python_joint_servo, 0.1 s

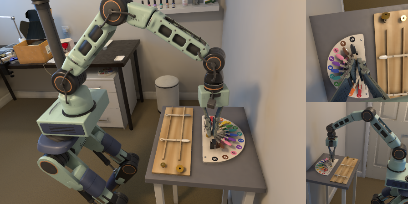R joints 1 40 -8 83 3 56 73, 601 -72 79, 1 -5 -100, -99 -16 0, 7. Torso joints 293. Base. Camera 549 -745 648, -20 82 -54, 98 17 -10
arm.servo_j([0.015, 0.706, -0.132, 1.443, 0.044, 0.982, 1.274])
arm.gripper.move(0.007)
torso.move(0.293)
base.move(0.000, 0.000, 0.000)

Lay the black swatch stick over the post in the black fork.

arm.servo_j([0.017, 0.714, -0.133, 1.443, 0.045, 0.976, 1.273])
arm.gripper.move(0.000)
